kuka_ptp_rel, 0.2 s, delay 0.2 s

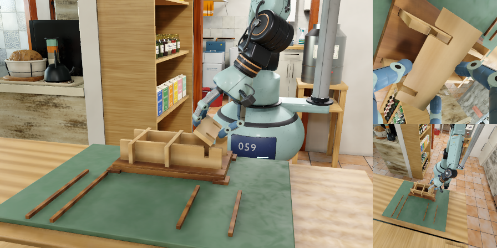R joints -5 17 122 -46 49 130, 397 -96 126, 1 -53 -85, -1 -85 53, 63, tips 0 -42 147, 32 20 146, -32 20 146. Torso joints 314. Base. Camera 1211 52 358, -93 -23 -27, -24 97 0

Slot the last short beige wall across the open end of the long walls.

PTP_REL {A1 -0.04, A2 -0.20, A3 0.35, A4 -0.30, A5 -0.28, A6 0.32}
GRIP(47.8)
